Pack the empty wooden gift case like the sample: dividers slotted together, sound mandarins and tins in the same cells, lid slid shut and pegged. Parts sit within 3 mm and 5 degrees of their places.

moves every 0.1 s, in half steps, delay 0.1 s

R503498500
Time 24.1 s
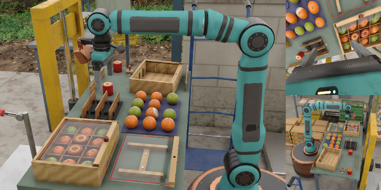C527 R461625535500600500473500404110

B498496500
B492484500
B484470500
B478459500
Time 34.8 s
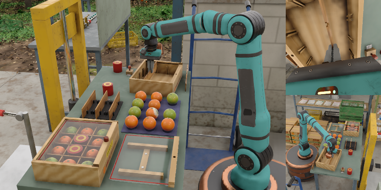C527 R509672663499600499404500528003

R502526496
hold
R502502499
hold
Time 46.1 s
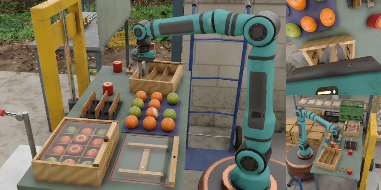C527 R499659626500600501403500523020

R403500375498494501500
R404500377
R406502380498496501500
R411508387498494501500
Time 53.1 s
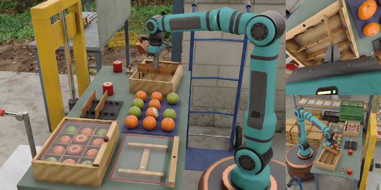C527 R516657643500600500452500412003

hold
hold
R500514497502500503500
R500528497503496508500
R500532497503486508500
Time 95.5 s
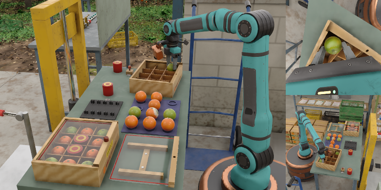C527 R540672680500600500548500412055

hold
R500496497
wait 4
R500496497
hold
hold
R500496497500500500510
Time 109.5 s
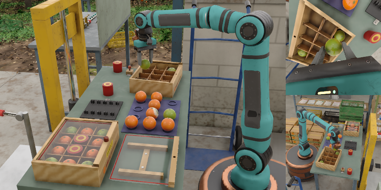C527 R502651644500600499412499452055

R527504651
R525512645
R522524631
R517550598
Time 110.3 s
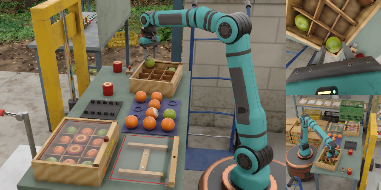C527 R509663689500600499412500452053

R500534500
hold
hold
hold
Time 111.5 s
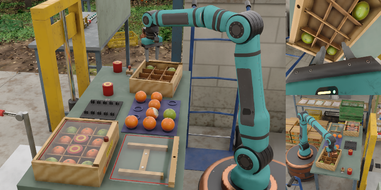C527 R511657672500600500412500452053

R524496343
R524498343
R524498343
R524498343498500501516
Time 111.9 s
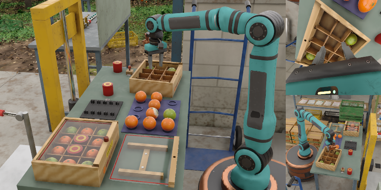C527 R516656641500600500412500452053

R524498343
R524498343
R524498343
R524498343
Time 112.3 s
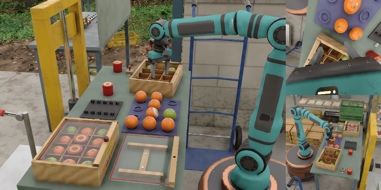C527 R520656613500600500412500452069

R524498343
R524498343
R523502349
R523512355
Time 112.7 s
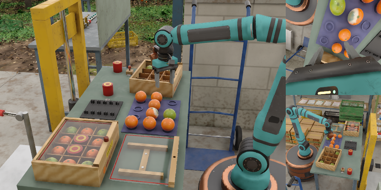C527 R524656585500600501412500452069

R520528371
R516544389
R512556423
R506558455
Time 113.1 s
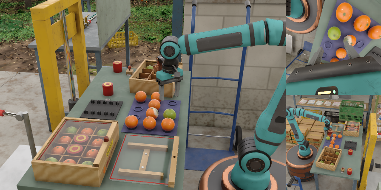C527 R528662563500600501412500452069

R503542480
hold
R500502497500500500500
R502498499
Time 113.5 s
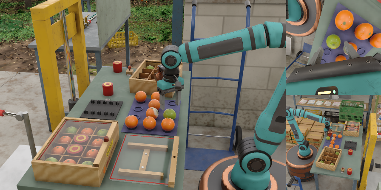C527 R528669559500600500412500452069

hold
hold
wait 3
R500510503
R498522507
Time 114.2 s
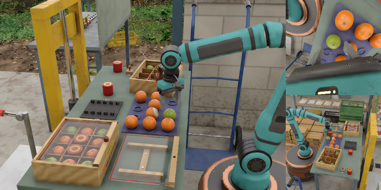C527 R528669559500600500412500452069

R498534507
R499538506
R501538502
R503534500
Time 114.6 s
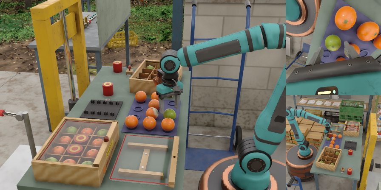C527 R527675561500600500412500452069

R503522500
hold
hold
hold
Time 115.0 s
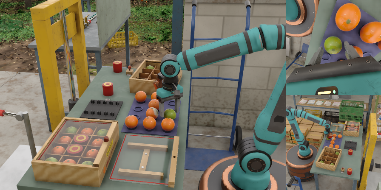C527 R528679561500600500412500452069

R500500500500500500484
hold
hold
R502498499
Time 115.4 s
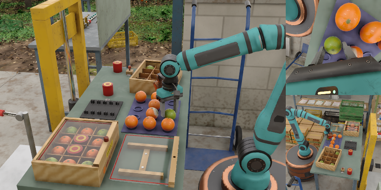C527 R527679561500600500412500452057

R502498499500500500496
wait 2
R503468500
R503438500
R504400505
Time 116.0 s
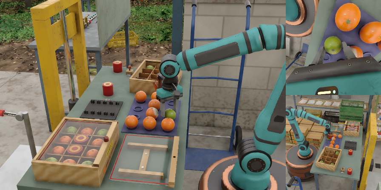C527 R527678561500600500412500452055

R501382514
R500386550
R498406590
R497438625
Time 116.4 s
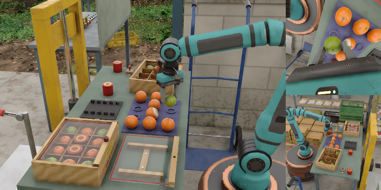C527 R527660564500600500412500452055

R497464645
R497484655
R497494661
R498500662
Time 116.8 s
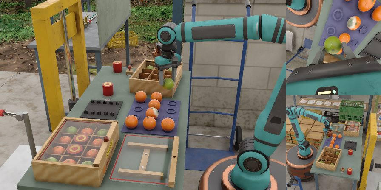C527 R527651588500600499412500452055

R499504661
R499510654
R498520642
R499544614
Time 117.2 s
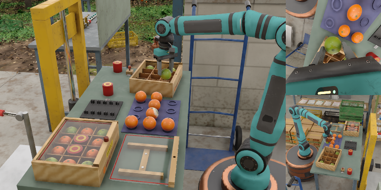C527 R526652616500600499412500452055

R499568581
R501580542
R502580516
R503568500
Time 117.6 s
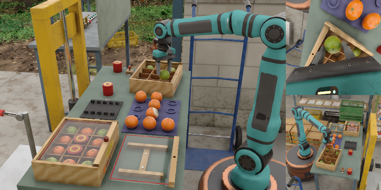C527 R525660632500600499412500452055

R504552495
R502530496
R502512496
hold
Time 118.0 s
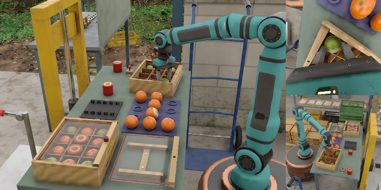C527 R526673633500600500412500452053

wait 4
R500496497
hold
hold
hold
R502498499500500500505
hold
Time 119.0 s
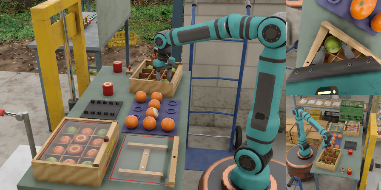C527 R526673633500600500412500452054

hold
hold
R502492499
R502470499
R499444496
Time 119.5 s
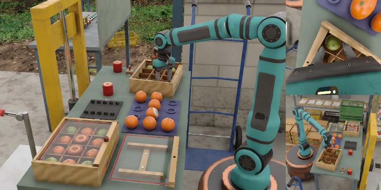C527 R526673633500600500412500452059

R492422476
R482416446
R470436407
R460468377
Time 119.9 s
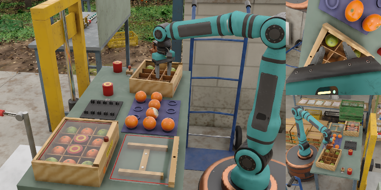C527 R524661629500600500412500452059

R459508373
R463536385498500501510
R475556421
R488562454
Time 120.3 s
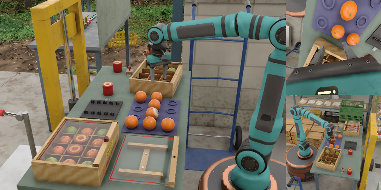C527 R517660608500600501412501452059

R495546481
hold
hold
hold
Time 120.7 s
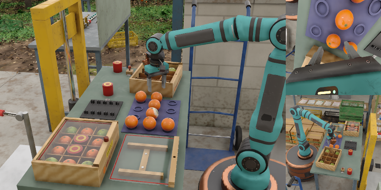C527 R515668603500600500412500452069

hold
R502498499
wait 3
R502520499
R502540499
R502554499
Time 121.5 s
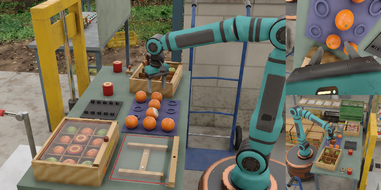C527 R515671602500600500412500452069

R500552500
R502534499
hold
hold
